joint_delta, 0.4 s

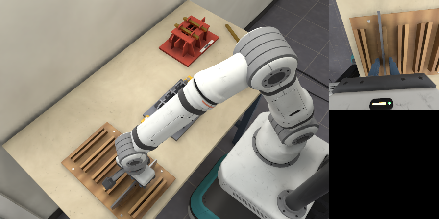R joints -57 25 110 0 45 -33, 330 409 41, 0 0 -100, 100 -1 0, 26. Torso joints 435. Camera 71 586 928, 35 -41 -85, -76 -64 0

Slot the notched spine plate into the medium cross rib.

R498500500496501504474
